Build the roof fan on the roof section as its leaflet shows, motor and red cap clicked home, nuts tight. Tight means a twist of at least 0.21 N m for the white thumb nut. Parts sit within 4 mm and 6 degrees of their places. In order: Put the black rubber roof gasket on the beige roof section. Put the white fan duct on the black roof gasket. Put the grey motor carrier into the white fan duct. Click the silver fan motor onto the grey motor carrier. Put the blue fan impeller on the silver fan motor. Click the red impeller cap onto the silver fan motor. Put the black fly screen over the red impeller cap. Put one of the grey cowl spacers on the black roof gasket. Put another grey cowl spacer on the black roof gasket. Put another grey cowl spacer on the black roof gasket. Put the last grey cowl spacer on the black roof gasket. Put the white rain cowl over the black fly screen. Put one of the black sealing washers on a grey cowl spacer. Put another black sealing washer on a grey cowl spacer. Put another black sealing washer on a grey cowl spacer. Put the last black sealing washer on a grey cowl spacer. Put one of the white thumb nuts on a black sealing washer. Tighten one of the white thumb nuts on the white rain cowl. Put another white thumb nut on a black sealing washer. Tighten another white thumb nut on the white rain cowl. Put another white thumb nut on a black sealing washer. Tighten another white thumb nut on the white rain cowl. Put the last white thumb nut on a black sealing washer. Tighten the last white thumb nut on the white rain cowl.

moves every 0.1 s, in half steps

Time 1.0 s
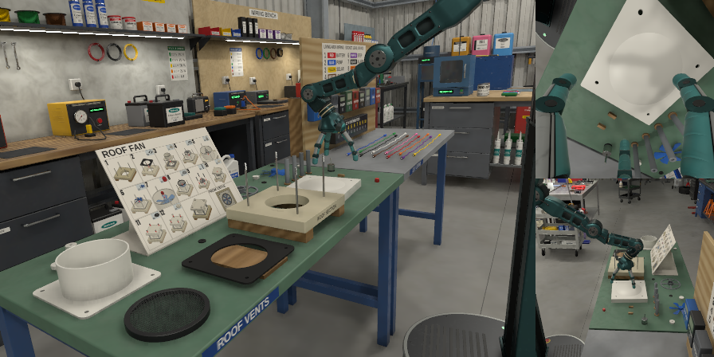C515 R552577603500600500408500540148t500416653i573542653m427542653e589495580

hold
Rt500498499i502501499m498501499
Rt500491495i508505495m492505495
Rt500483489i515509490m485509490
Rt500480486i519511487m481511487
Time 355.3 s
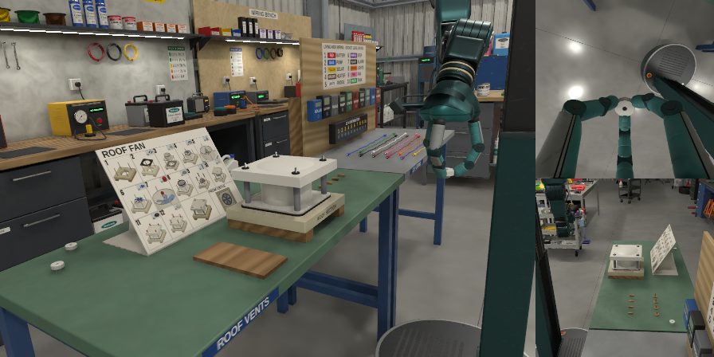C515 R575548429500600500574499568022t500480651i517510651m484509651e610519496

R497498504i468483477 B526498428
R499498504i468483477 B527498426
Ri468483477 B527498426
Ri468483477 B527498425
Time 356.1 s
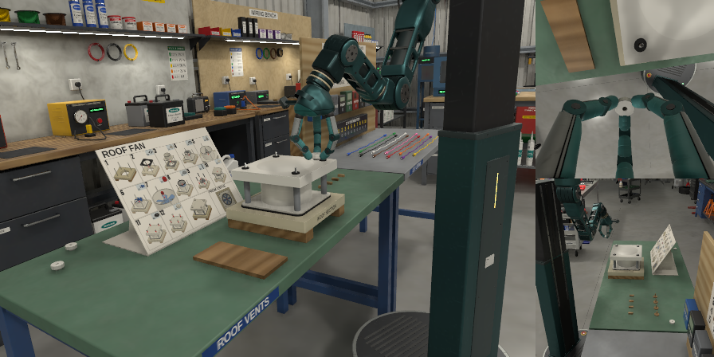C515 R522548483501600500595499530022t500480651i517510651m484509651e582519528

Ri468483477 B516499457
R503500496i468483477 B512499467
R503500496i468483477 B507499478
Ri468483477 B503499491
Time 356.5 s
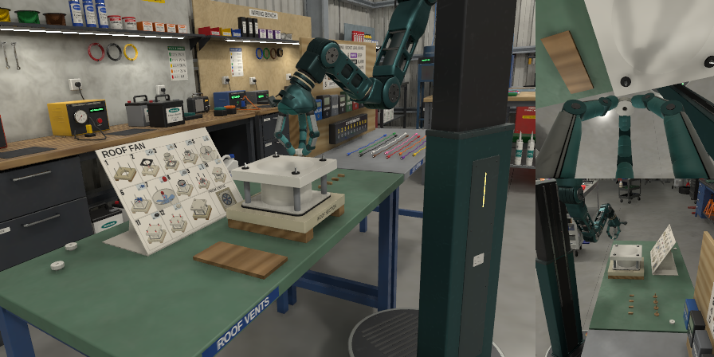C515 R515548496501600500598499522022t500480651i517510651m484509651e578519538

R503500494i468483477
Ri468483477
Ri468483477
Ri468483477
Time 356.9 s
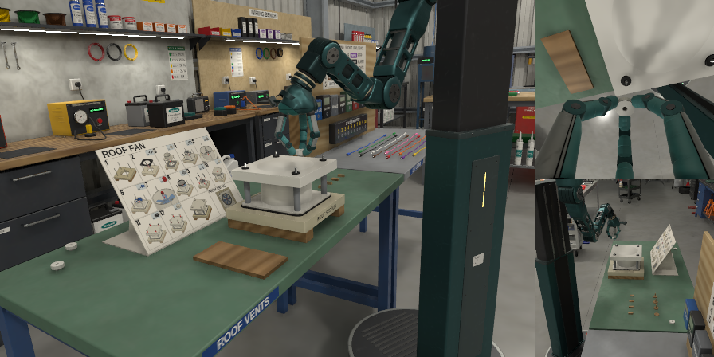C515 R516548495500600500598499522022t500480651i517510651m484509651e578519538

Ri468483477
Ri468483477
Ri468483477
Ri468483477
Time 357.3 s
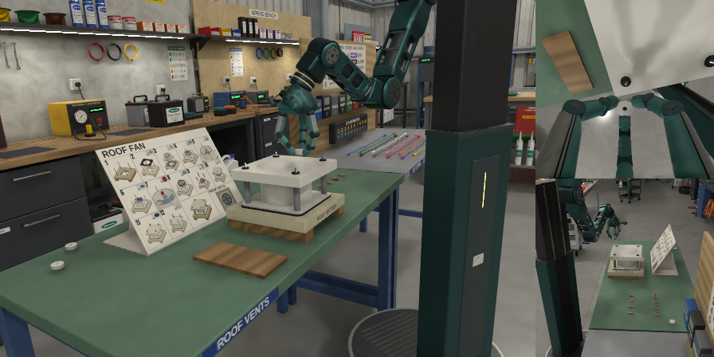C515 R516548495501600500598499522022t500480651i517510651m484509651e578519538

Ri468483477
Ri468483477 B500500500
R497510506500502502500i468483477
R496520509i468483476
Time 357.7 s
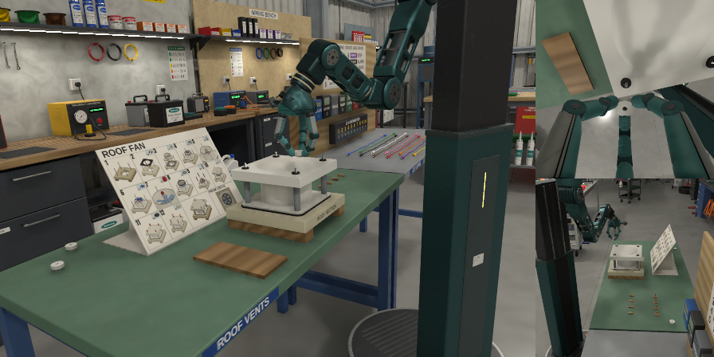C515 R515550496500600500598500521022t500480651i517510651m484509651e578519538

R499526508i468483476
R499526504i468483477
R500518502i468484477
Ri468484477
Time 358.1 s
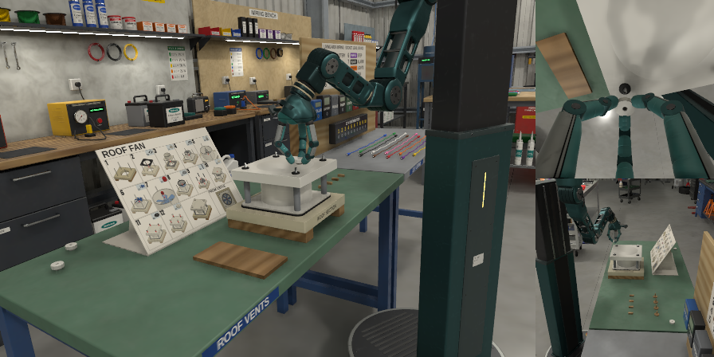C515 R515554496500600500598500521022t500480651i517510651m484509651e580520540

Ri468484477
Ri468484477
Ri468484477
R497500504i468484477
R495502507498502500500i468484477
R492504509i468484477
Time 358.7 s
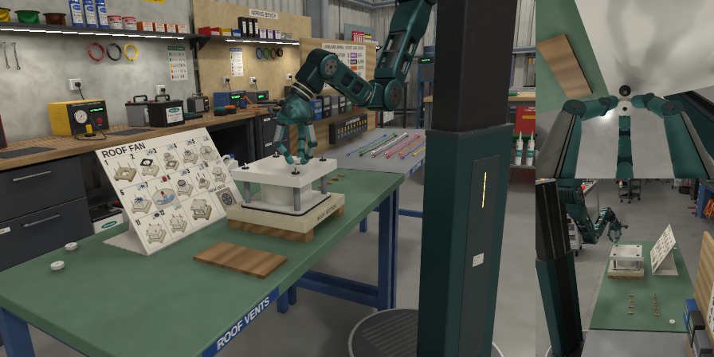C515 R514554497500600499598500520022t500480651i517510651m484509651e580521540

R492504509i468484477
R493502507i468484477
R495504507i468484477
R497506504i468484477
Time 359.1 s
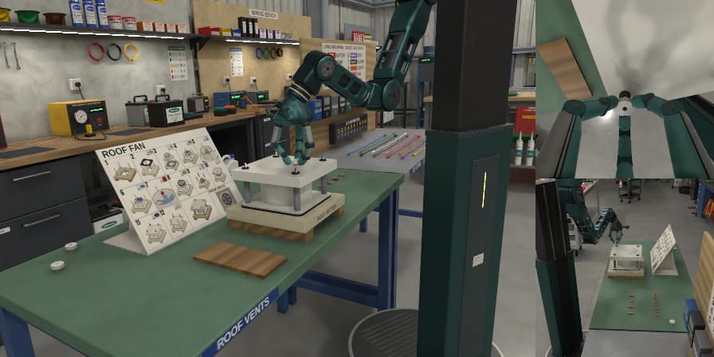C515 R513555499500600499598500520022t500480651i517510651m484509651e579521541

R500510502i468484477
R500510500498500500500i468484477
R500512500i468484477
R500512500i468484477m531482476
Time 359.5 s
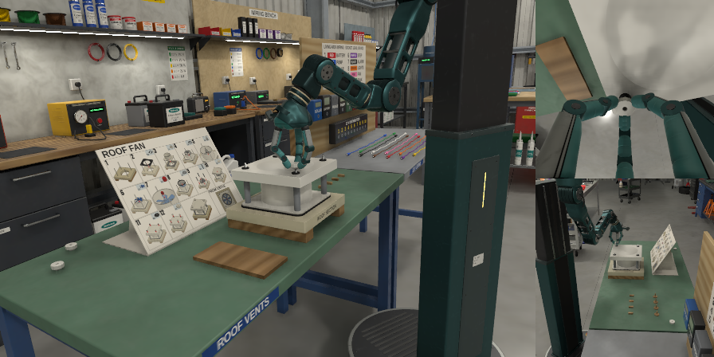C515 R513558499500600498598500520022t500480651i517510651m484509651e579521542

R502512500i468484477
R502510500i468484477
R500510500i468484477
R500512500t500523488i468484477
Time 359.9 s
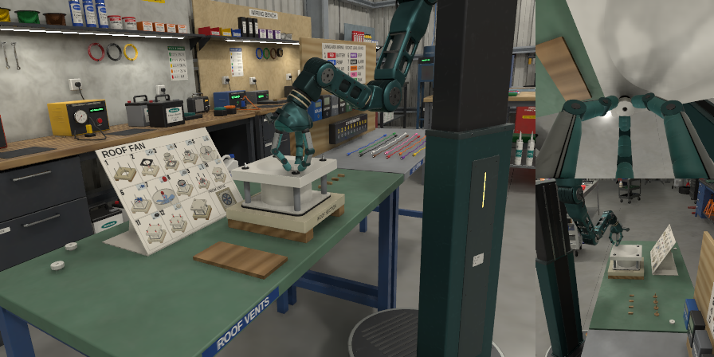C515 R513559499500600498598501520022t500481651i517510651m484509651e580521542

R500500500i468484477
Ri468484478
Ri469484477
Ri468484477
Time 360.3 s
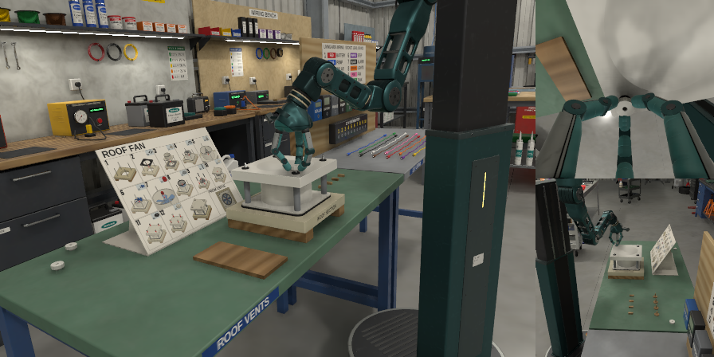C515 R513559499500600498598500520022t500480651i517510651m484509651e580521542

Ri468484477
Ri468484477
R500502500500502500500i468484477
R500502500500530500500i468484477
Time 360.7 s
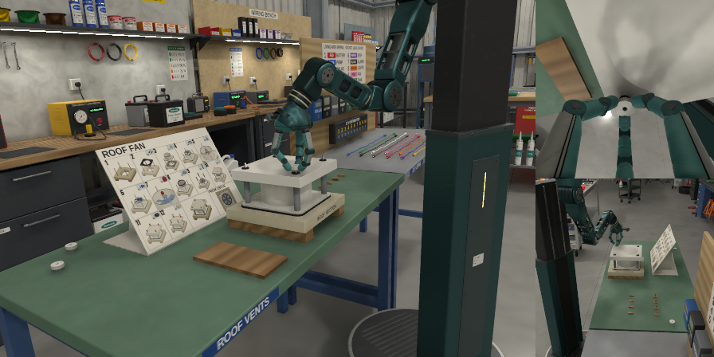C515 R513559499500600498599501517022t500480651i517510651m484509651e580521542

R500502500500568500500i468484477
R500502500500588498500i468484477
R500502498500592498500i469484477
R500502498502592500500i469484477
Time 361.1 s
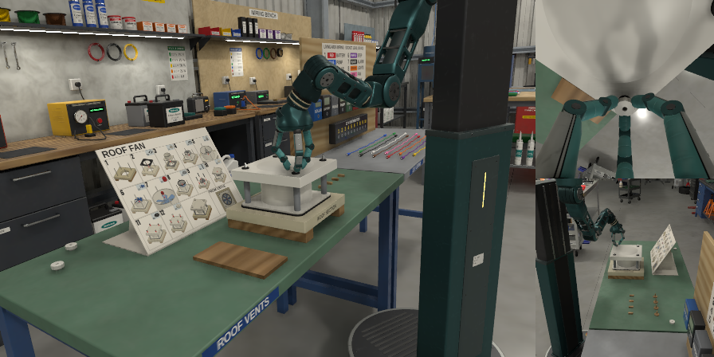C515 R513559499499600498589500454022t500480651i517510651m484509651e577518536

R500500500502592500500i468484478m531481477
R500500498500592500500i468484478m531481477
R500502498500590498500t500520489i472486482m527484481
R500500500500564498500t500509496i488494494m512493494
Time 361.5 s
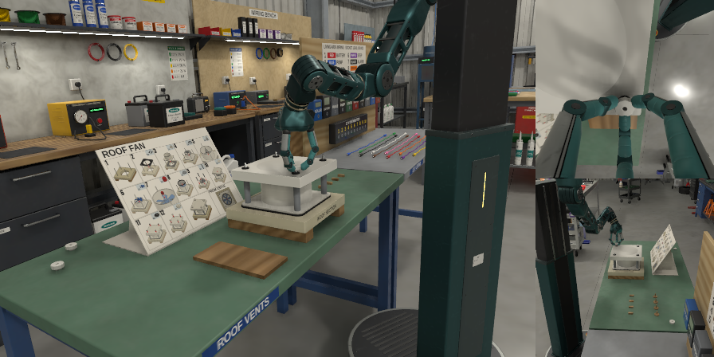C515 R513559499499600500541500409022t500480651i517510651m484509651e570509528

R500500500500530500500t500499500i500500501m500500501
R500502500500500498500i501500500m499500500
R500504500501480496500t500498500i501500500m499501500
R498506500499448496500t500498500i501501499m499501499
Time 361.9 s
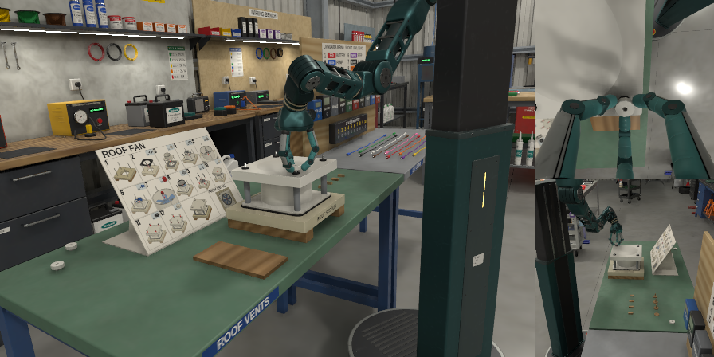C515 R513559499500600500540500408027t500478651i519511652m481511652e568508527

R498504500498416498500t500498500i502501500m499501500
R500502502500402500500i501501499m498501499
R500500502500400502500m499501500
R500498500498402502500t500499500i501501500m498501500
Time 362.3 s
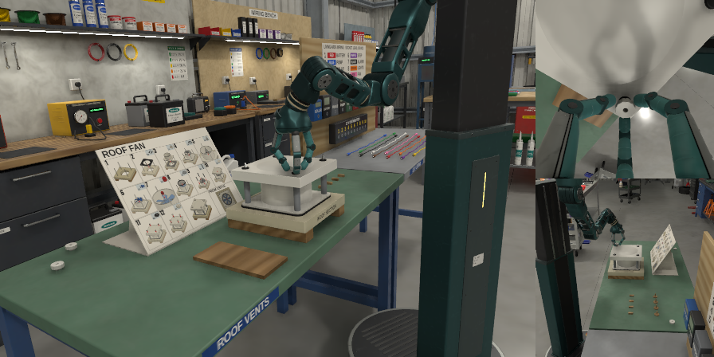C515 R512560499501600500593499464031t500476651i521512651m480512651e576516534

R500498500500402502500
R500500502500400502500t500498501m498501501
R500502502500402500500t500499501i501501501
R500500502500432500500t500503501i496498501m504498501
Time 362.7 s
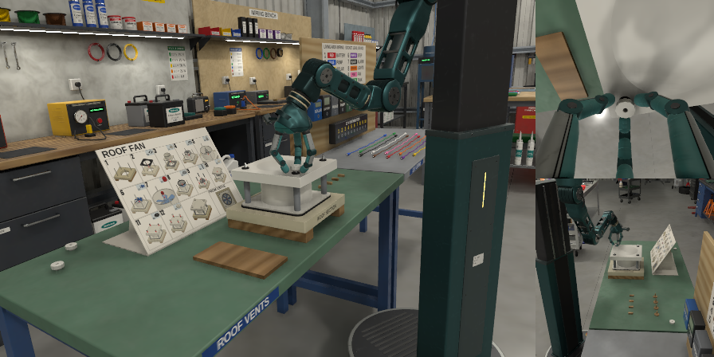C515 R513560499500600501596499528034t500474652i522512651m478512652e580521542

R500500502498472500500i493496501m503498501
R502500500498526500500t500505500i497498500
R500500500500576500500t500505500i501500500m499500500
R500500498500602500500t500503499i495497498m505497498
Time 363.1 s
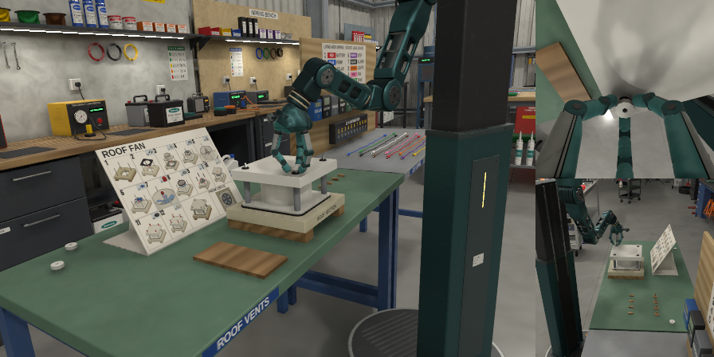C515 R512560499501600500600499504028t500479653i519511653m480512653e579521541

R500500500500608500500t500513493i481489490m519489490
R500502500502608500500t500523487i469482479m530483480
R500500500502608500500t500526484i465480474m533481476
R500498500502608500500
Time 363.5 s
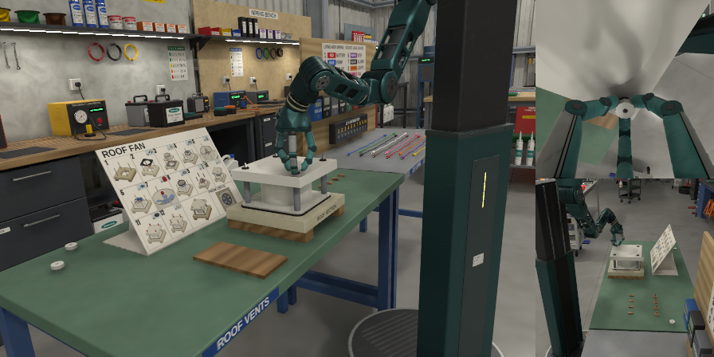C515 R513560499500600499571499430022t500481651i517510652m483510651e574514532

R500498498502604498500t500522488i471483480m528484481
R498498498502574498500t500509496i487492494m513493494
R498498500500532500500t500499500i501500500m499500500
R500498500500474500500t500499500
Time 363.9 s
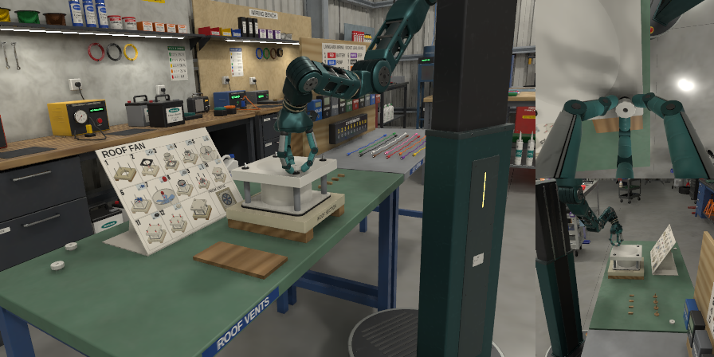C515 R512560499500600500537500407026t500479652i519511653m482510652e568507527

R500498500500422500500t500498500i501500500m498501500
R500500500500398500500t500498500i501501500m498501500
R500500500500394500500t500497500i503502500m497502500
R500500500500394500500t500497500i503501499
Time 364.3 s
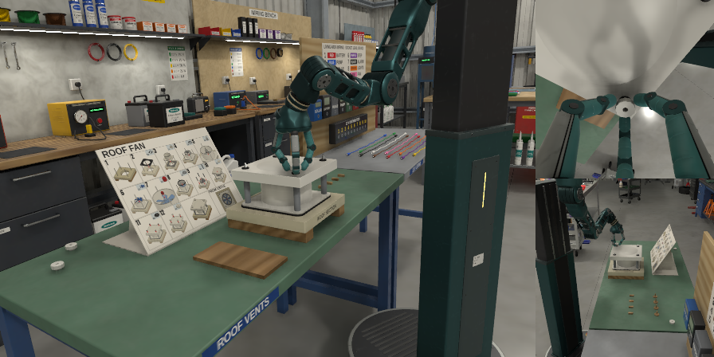C515 R512560499501600500591499458031t500476652i521512653m479512652e575515533

R500500502500394500500t500498500
R500500502498392502500t500498500m498501500
R502500502498396502500t500500501i499500501m500500501
R500500502500428502500t500503501i494497501m503498501
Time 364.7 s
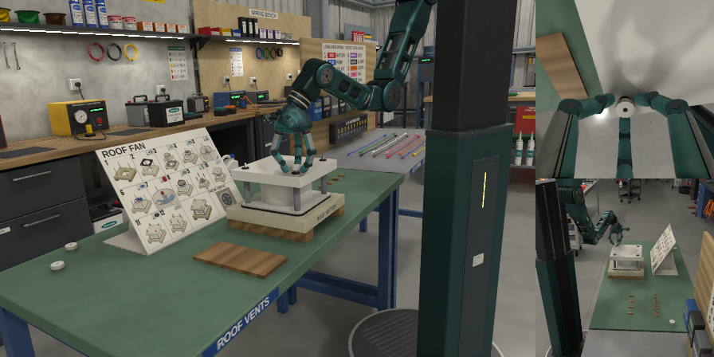C515 R512560499500600501594500533035t500474652i522513652m478513652e580521542

R500500502500470500500i495497500
R500502500498526498500t500505500i495497500m505497500
R500502500498576500500t500506500i498499500m503498500
R500500498500600500500t500506497i492496496m508495496
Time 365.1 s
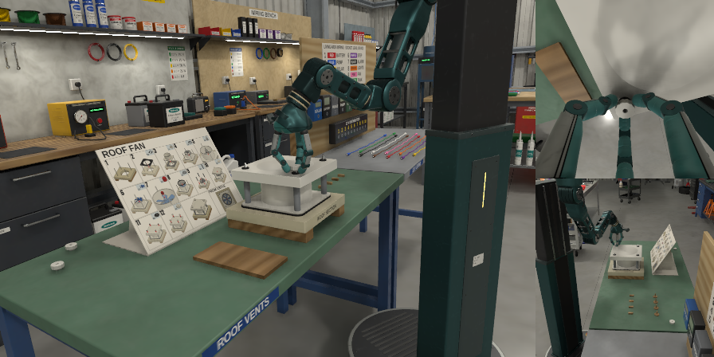C515 R512560499500600500600500504027t500479653i519511653m480511653e579521541

R500500498502608500500t500515492i479488487m521488487
R500500500502608500500t500523486i469482478m530483479
R500498500502608500500t500523487i469482478m530483479
R500496498500608500500t500525486i467481476m531482478
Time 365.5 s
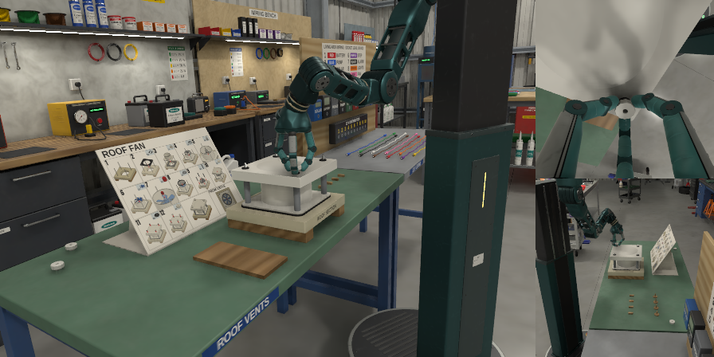C515 R513560499501600499572499430022t500481651i517510652m483510652e574514532

R500496498500606500500t500521488i471483480m528484481
R498496500502574500500t500509496i487492494m512493494
R498496500502532498500t500499500i501500500m499500500
R498496498500476500500t500499500
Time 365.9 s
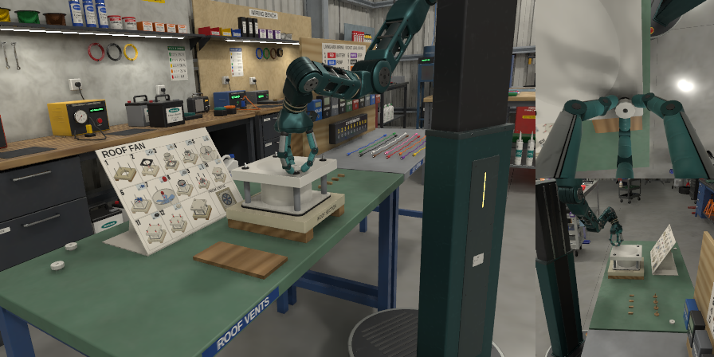C515 R513560499500600500536500407024t500480652i518510652m482510652e568507527

R498498498500424500500t500499500i501501500m498501500
R500498500500398500500t500499499i501500499
R502500500500394500500t500497499i502501499m496502500
R502500502500394500500t500497499i502501499
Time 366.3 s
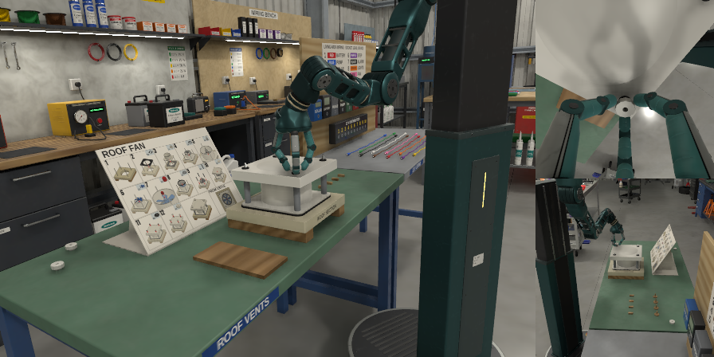C515 R512560499501600500586499449030t500477651i521512652m480511652e575515533

R500500502500394500500t500498500
R500500502500394500500t500498501i502501500
R502502502500396502500i500500501m500500501
R500500502498426502500t500504501i495497500m503498500
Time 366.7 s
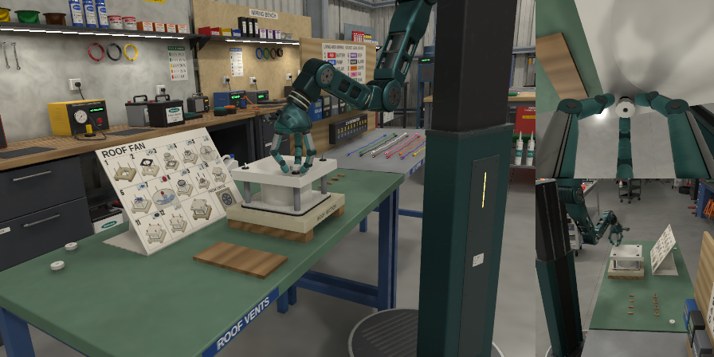C515 R512560499500600501594500533035t500474652i523513652m478513652e580521542

R500500502498470500500t500509501i492496501
R500502500500526500500t500504500i496498500m504497500
R500502500500576500500t500505500i501500500m504498500
R502502500500600498500t500508497i489494495m510494496
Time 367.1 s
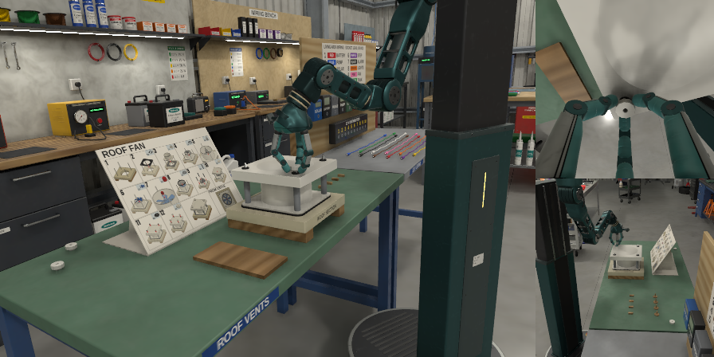C515 R512560499500600500600500504027t500480653i519511653m481511653e579521541

R500500500500608500500t500518491i476486486m521488487
R500500500502608500500t500526485i467481477m530483479
R500500498502608500500t500524486i470483479m528484481
R500498498500608500500t500523487i471483480m527485482
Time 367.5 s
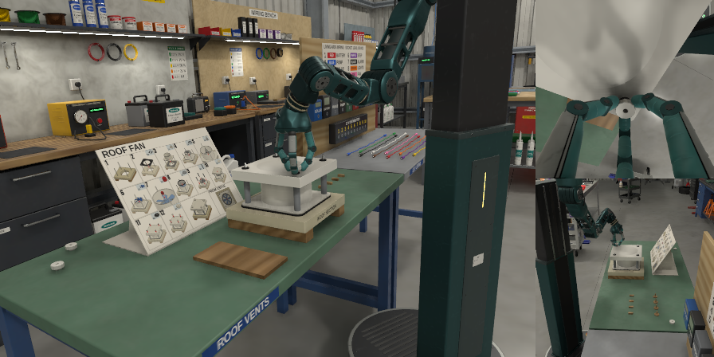C515 R512560499500600499571500430023t500481652i517510652m482510652e574514532

R500498498500604500500t500519490i475485484m523487486
R498498498502574498500t500508496i489493495m510494495
R498498498502532498500t500499500i500500501m500500501
R498498498500474500500t500499500i501500500m499501500
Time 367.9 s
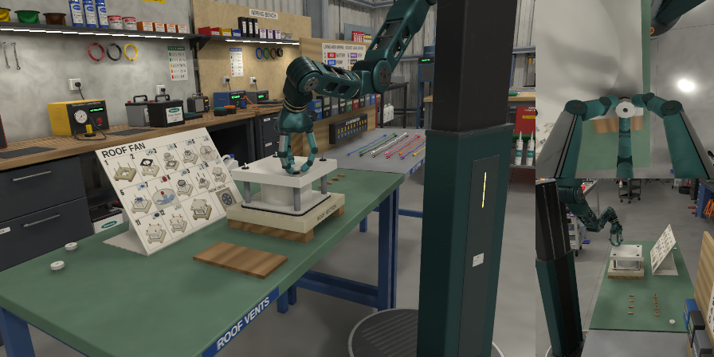C515 R512560499500600500538500407026t500479652i519511653m482511652e568507527

R500500498498424500500t500499500i501501500m498501500
R500500500500398498500t500499500i501501499
R500500500500392500500t500496499i503502499m496502500
R500500500500394502500t500494499i504502499m495503500
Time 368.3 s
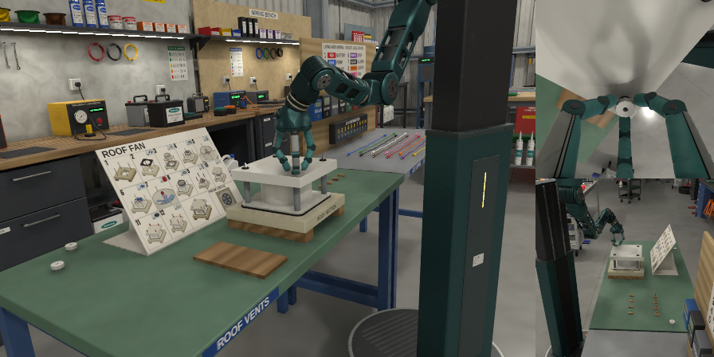C515 R512560499501600500591499459032t500476652i521512652m479512652e575515533

R502502502500394502500t500495500m496502500
R502500502500394500500i502501500
R500500502500396500500
R498500502498430502500
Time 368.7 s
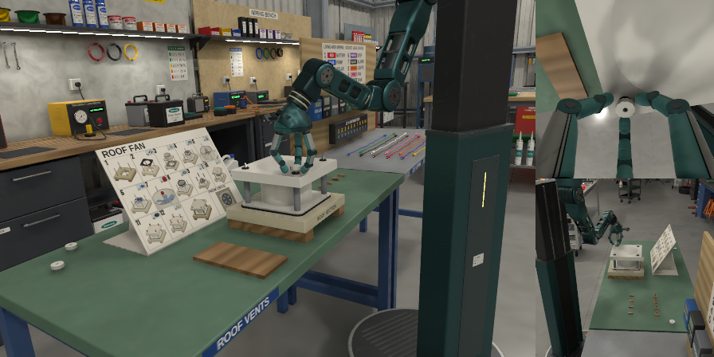C515 R512560499500600501594500533038t500472652i524514652m476514652e580521542

R498500502498474500500
hold
R500500500500500500500
Rt500501500i499500500m501500500
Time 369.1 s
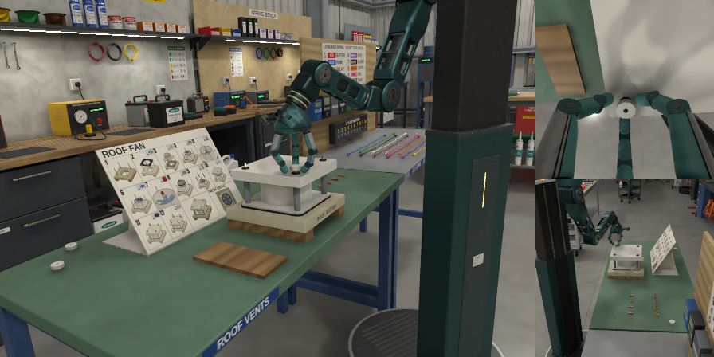C515 R512560499500600500592500539038t500472652i524514652m476514652e580521543

R502500500500498500500t500507500i495497500m505497500
hold
R502500500500530500500t500509496i489493495m511493495
R500500500500576500500t500502500i499499500m501499500
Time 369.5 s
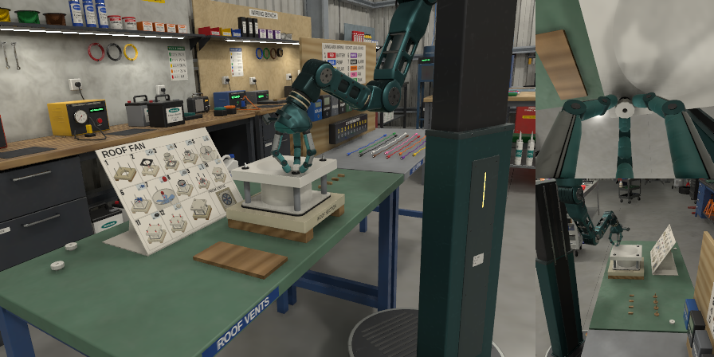C515 R513560499500600500597500523026t500479651i518511651m481511651e580521542

R500500500500600500500t500503499i498499499m503498499
R500498500500606500500t500513495i485491493m516491493
R500500498500608500500t500523488i472484482m528484482
R500500498502608500500t500527484i468481476m532481476
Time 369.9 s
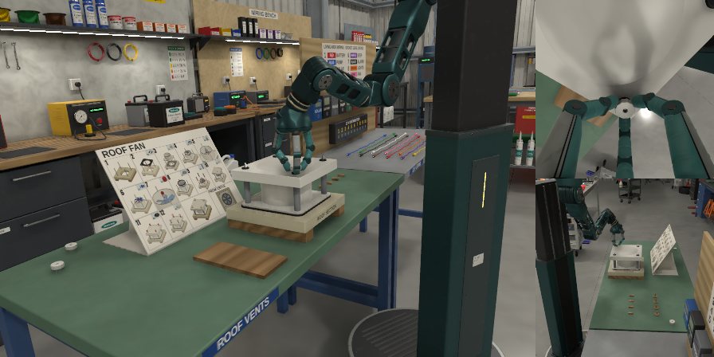C515 R513560499500600499584499446023t500481651i518510651m482510651e576517535

R500498498502606500500t500526485i468482477m531482477
R498498498500604498500t500522488i473484482m527485482
R498498500500574500500t500509496i488493494m512493494
R498498500500532500500t500499500i500500501m500500501
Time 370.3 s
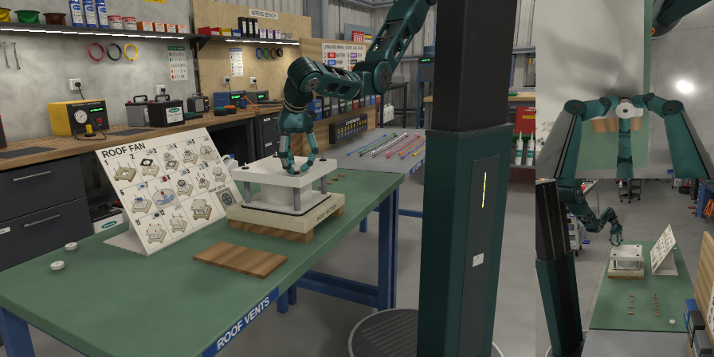C515 R513560499500600500536500407024t500480651i518510651m482510651e568508527

R498498498500474500500t500499500i501500500m499501500
R498500498500422498500t500498500i501501500m498501500
R500500500500398498500i501500499m498501499
R502500500498394500500t500498500i501501499m497501500
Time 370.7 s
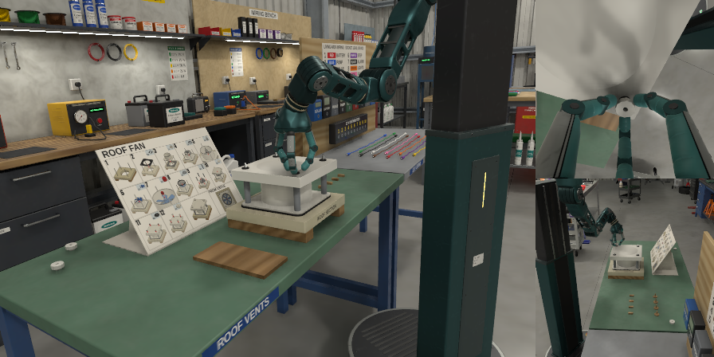C515 R512560499501600500580499441029t500478652i520512652m480511651e573513531

R502500502498394502500t500498500
R500500502500392502500
R500500502500394500500t500498500i501501500
R500500502500396500500t500500501i501501501m499501501
